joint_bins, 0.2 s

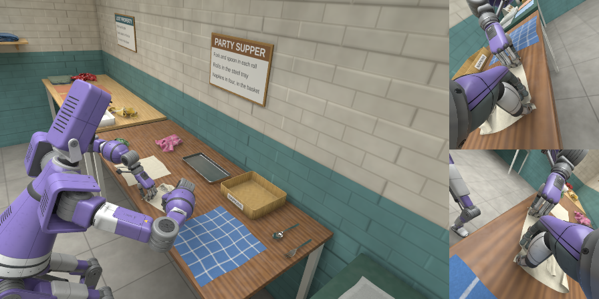R joints 98 46 -74 98 103 -68 -56, 477 -95 15, 2 0 -100, -18 98 0, 25, tips 14 25 124, 21 66 125, 4 64 125, -13 64 122. L joints 97 54 -79 124 70 -53 3, 430 70 16, 1 0 -100, -40 92 0, 21, tips 15 -28 125, 21 -65 126, 4 -62 126, -13 -64 121. Torso joints 341. Base. Camera -7 -1060 937, 57 68 -46, 79 -61 7

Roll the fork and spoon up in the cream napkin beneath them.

128 127 128 128 127 128 130 43 128 131 128 128 126 128 128 125 128 128 125 128 128 126 128 127 127 128 129 23 128 125 127 128 131 127 128 131 127 128 131 128 128 128 128 128
